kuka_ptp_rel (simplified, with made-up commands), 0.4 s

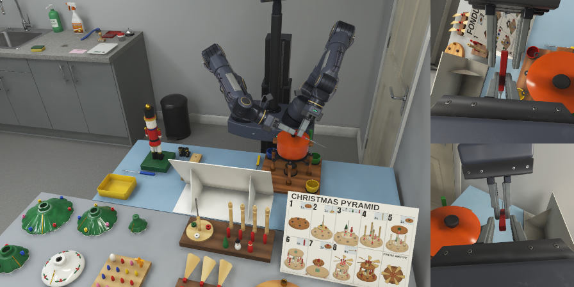R joints -14 40 12 84 48 49 -128, 500 138 1074, -1 91 -42, 87 22 45, 30. L joints -20 6 -17 106 7 37 91, 497 173 1064, 50 -36 -79, -87 -22 -45, 11. Torso joints 477. Base. Camera 1764 208 1902, -78 -25 -58, -26 96 -6

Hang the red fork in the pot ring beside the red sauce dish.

R: PTP_REL {A1 -0.26, A2 0.39, A3 -0.02, A4 -0.20, A5 0.02, A6 -0.20, A7 0.01}
R: GRIP(2.9)
L: PTP_REL {A1 -0.05, A2 0.03, A3 0.01, A4 -0.03, A5 -0.04, A6 0.00, A7 0.09}
L: GRIP(0.0)
